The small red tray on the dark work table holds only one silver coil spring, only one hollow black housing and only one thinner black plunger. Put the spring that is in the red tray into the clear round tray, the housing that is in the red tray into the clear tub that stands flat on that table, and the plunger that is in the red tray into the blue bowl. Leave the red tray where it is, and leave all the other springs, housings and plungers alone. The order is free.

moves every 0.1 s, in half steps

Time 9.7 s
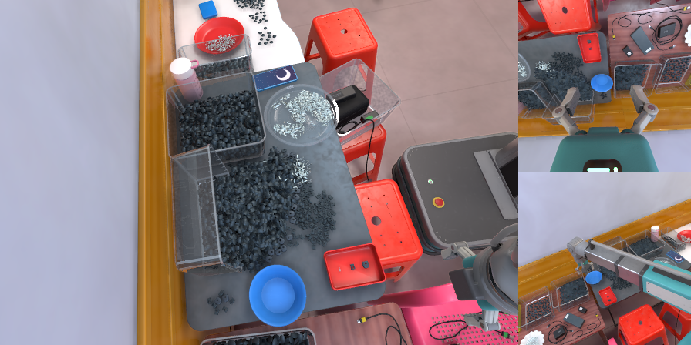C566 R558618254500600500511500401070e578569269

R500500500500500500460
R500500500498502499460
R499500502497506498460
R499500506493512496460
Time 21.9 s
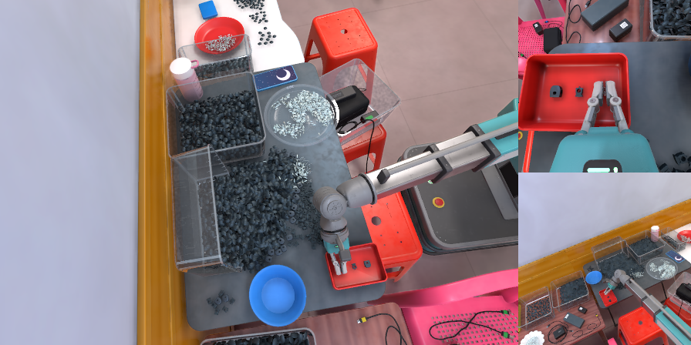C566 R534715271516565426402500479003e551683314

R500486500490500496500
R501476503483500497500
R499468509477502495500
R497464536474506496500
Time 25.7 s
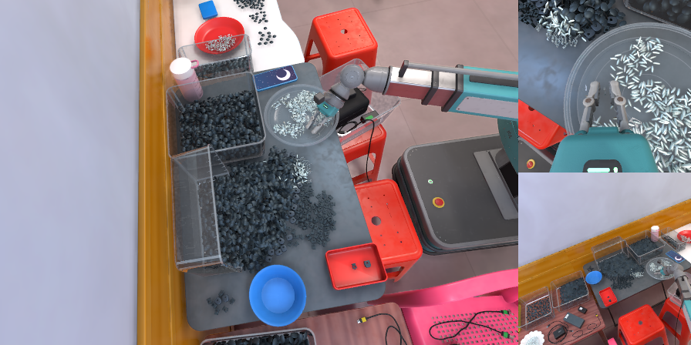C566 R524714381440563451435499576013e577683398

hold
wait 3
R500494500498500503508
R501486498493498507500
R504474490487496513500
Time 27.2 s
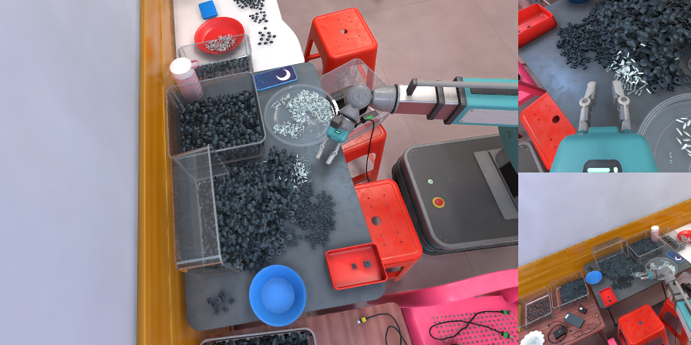C566 R530706347452547425415499553021e579683379

R520500392501464498500
R520500392499464497500
R522500393499464497500
R520500392500464500500
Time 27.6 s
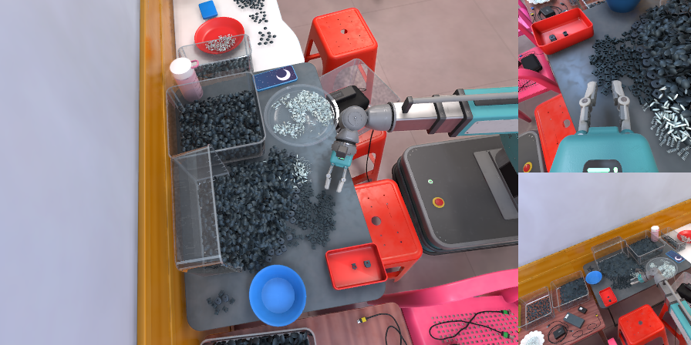C566 R535706323474547416404500529021e573683364

R520500392500464500500
R520500392500464500500
R520500392501466498500
R520500392501470498500
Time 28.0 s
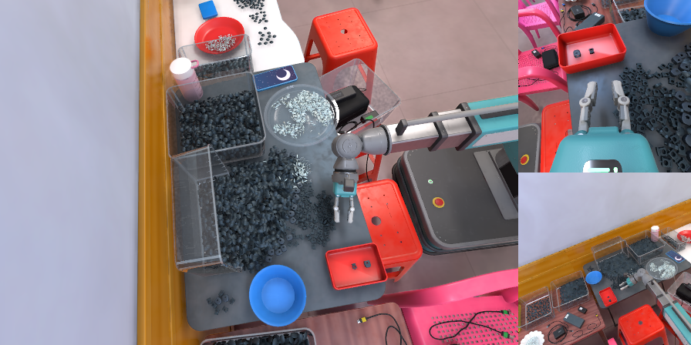C566 R539706300496547412400499504021e566683346

R520500392500472500500
R519498401500478500500
R516498413498482499500
R511498436501488498500
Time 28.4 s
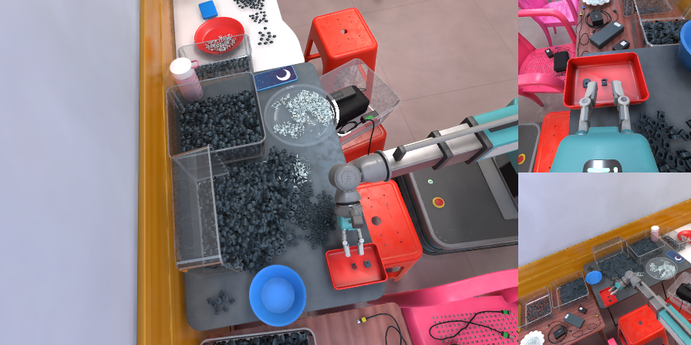C566 R543706279511547412401500487021e562683327

R506500459500494500500
R504500482
R501500494
hold
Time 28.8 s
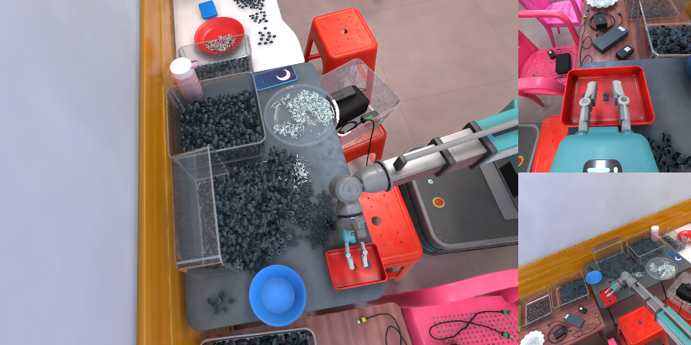C566 R544706273513547413401500485021e562683322

hold
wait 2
R500504500504498500500
R502510501509498501500
R502520501513500501500
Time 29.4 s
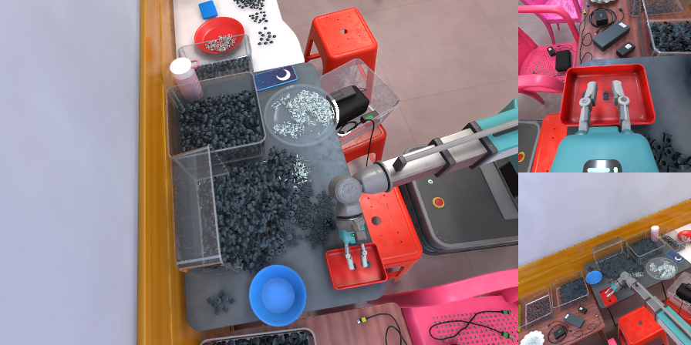C566 R544708273514551415401500484021e561683322

R502526501518502502500
R500528500520500503500
R500524500518500504500
R500518500514500504500
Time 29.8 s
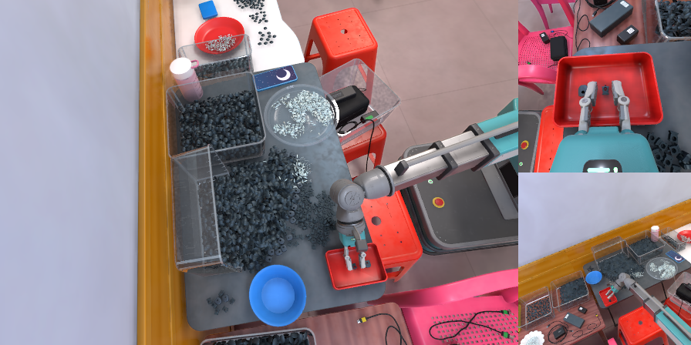C566 R544713273512561422401500484021e562683319

R500512500511500502500
R500506500
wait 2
R500500500
R500500500502500501479
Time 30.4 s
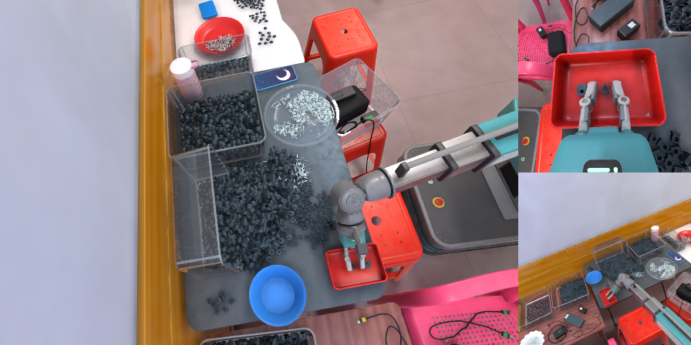C566 R544715273512564424401500484021e562683318

hold
R500498500500500500500
hold
hold
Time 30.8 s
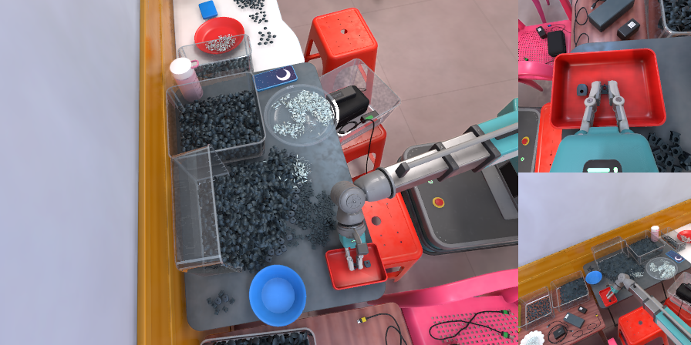C566 R544715273512564424401500484010e562683318

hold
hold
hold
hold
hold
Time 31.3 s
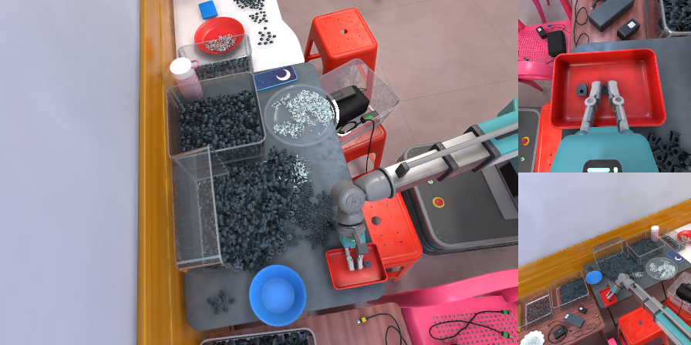C566 R544715273512564424401500484009e562683318

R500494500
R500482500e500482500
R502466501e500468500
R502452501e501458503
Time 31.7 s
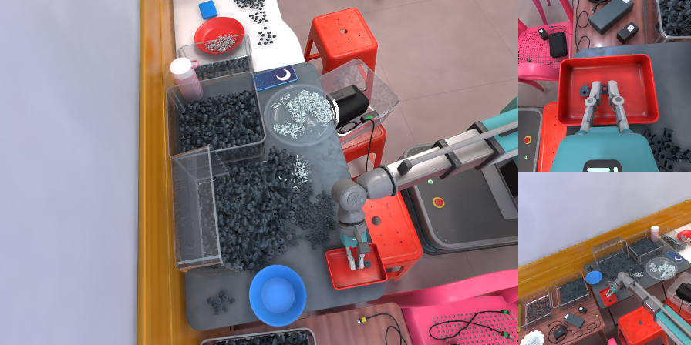C566 R544710273512564424401500484009e562680318

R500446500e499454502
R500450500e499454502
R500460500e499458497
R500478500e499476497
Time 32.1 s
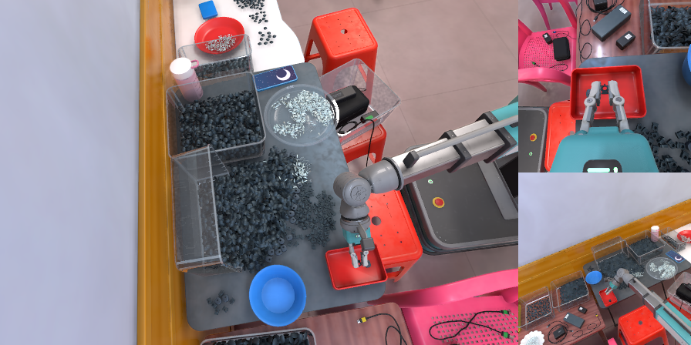C566 R544700273512564424401500484010e562670318

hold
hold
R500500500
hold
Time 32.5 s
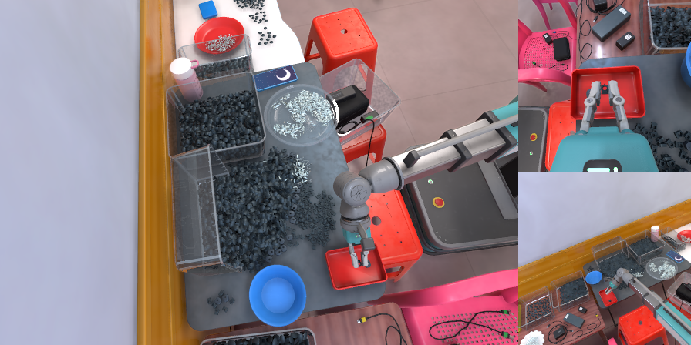C566 R544700273512564424401500484010e562669318

hold
R493498496
R482498491500502500500
R463498484500504500500
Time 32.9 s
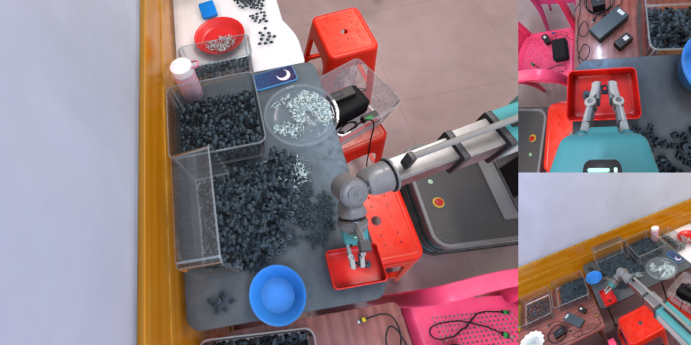C566 R541700272511564424401500485009e561669317

R444496477498506499500
R426496468497508501500
R413494462497512501500
R409494460497516501500
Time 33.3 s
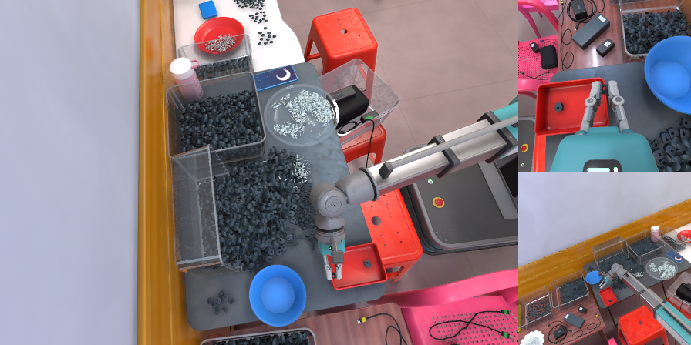C566 R527700266507563422400500491009e548669311

R407496461497516501500
R408498459497516501500
R406498458497516501500
R414506461506514501500
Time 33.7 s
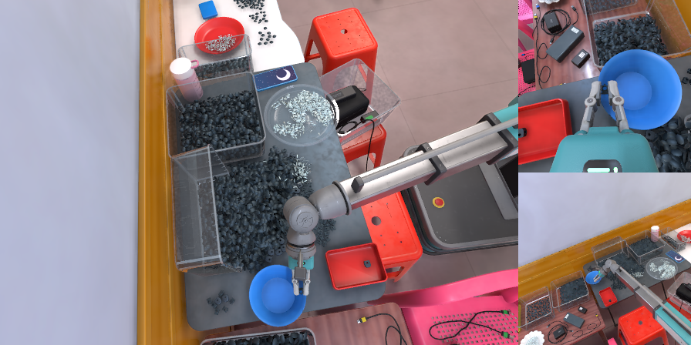C566 R504699257497562421400500504009e532669304

R421520465516514501500
R438530471524512499500
R462538481530508497500
R482538491534504498500
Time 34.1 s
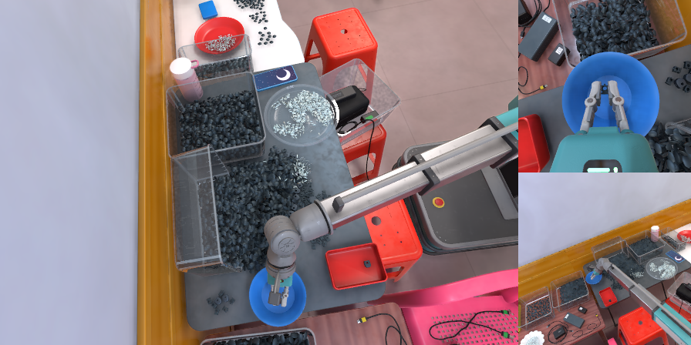C566 R493706251493576435401500511009e521669292

R492536495535502496500
R498530496533502497500
R499524497530500497500
R501516498523500498500
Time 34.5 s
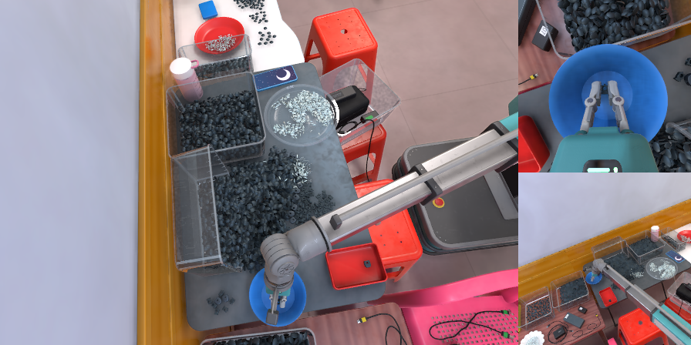C566 R492712250494589454401499511009e519669283

R500512500515500498500
hold
R500502500503500499500
hold
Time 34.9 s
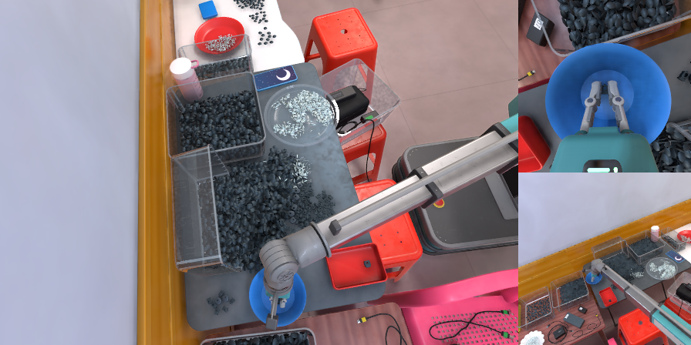C566 R492714250495591459401500511009e518669280

hold
R500498500500500500510
hold
hold
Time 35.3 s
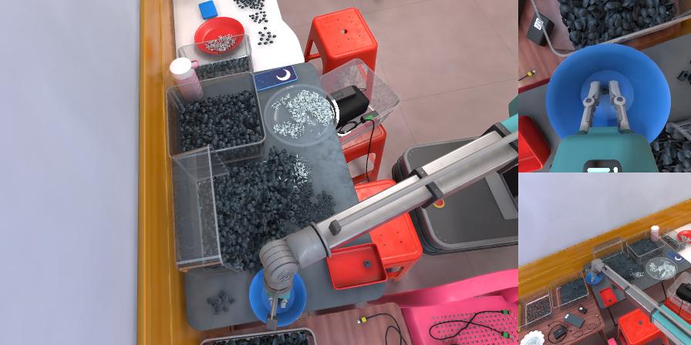C566 R492713250495591459401500511016e518669280

hold
hold
hold
R500496500494500501503
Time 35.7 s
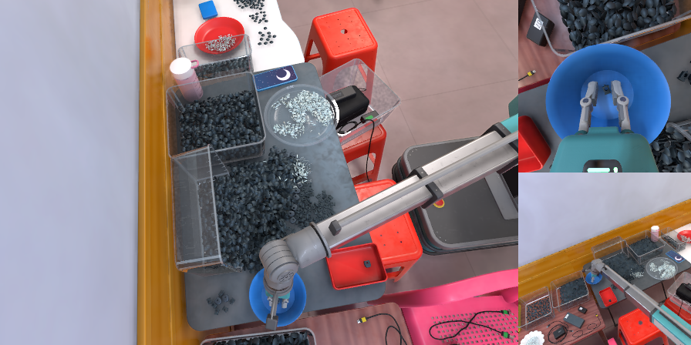C566 R492713250495591458401500511019e518669280

R500492500489500503500
R501486503482500503500
R501478503475500503500
R504470505467498503500
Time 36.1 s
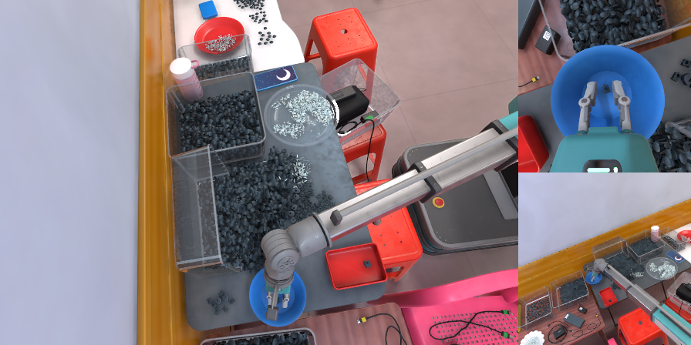C566 R492710251493583445401499511022e519669285

R508464505463496503500
R523458512463496503500
R542458519466494502500
R570464527473492502500
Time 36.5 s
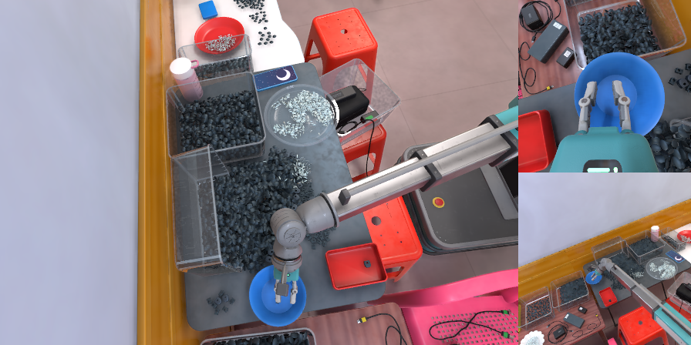C566 R499701254494566425400500508022e524669296

R589478534481488500500
R601488539491486499500
R601496539498484499500
R601500539500484500500
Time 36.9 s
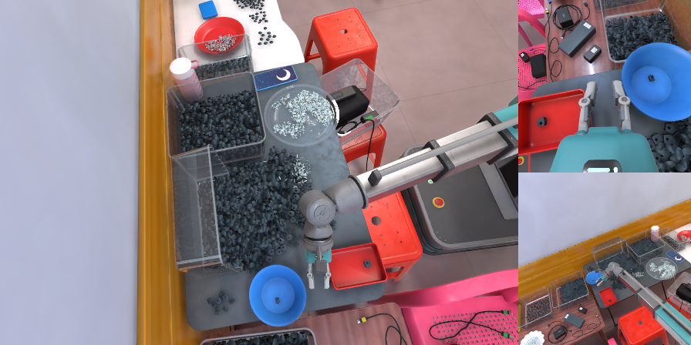C566 R520699262502562421400500497022e542669307

R601500539500484500500
R602502537501486498500
R599500538503486499500
R591502535504488500500
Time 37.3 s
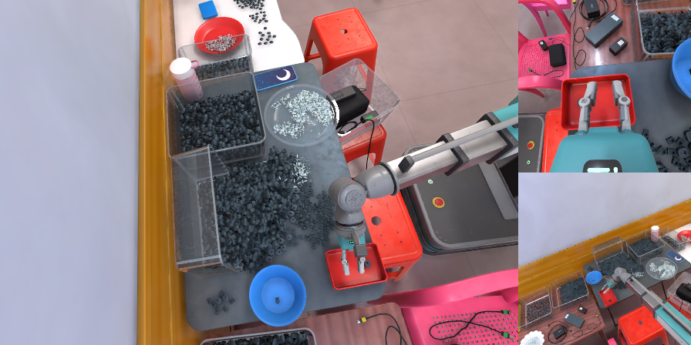C566 R542699270510562422401500487022e559669315

R578504530504492500500
R556508520504494500500
R532508513506496501500
R513506506
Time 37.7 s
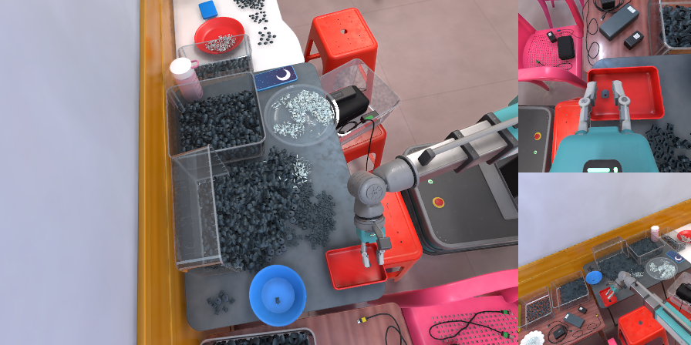C566 R553701274512565425401499483022e570669318

hold
hold
hold
R500510500e498510499
R500526500e500528500
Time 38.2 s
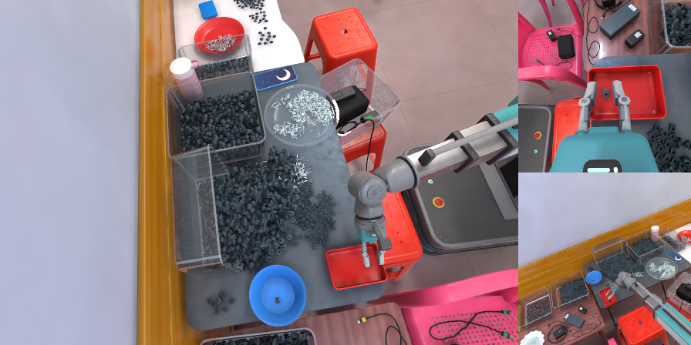C566 R553702274512565425401499483022e571670318

R500542500e499540497
R500550500e499544497
R500550500e499546497
R500542500e500542500
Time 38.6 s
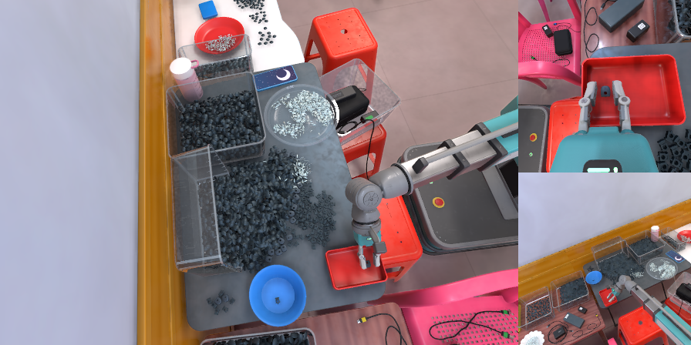C566 R553712274512566426401500483022e571679318

R500526500e500528500
hold
hold
hold
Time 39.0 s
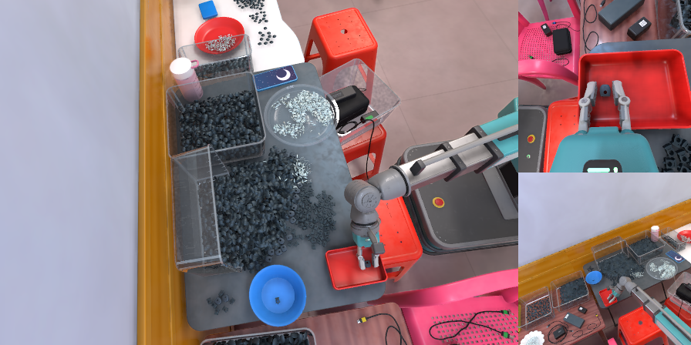C566 R553714274512565425401499483022e571683318

hold
R500500500500500500478
hold
hold
hold
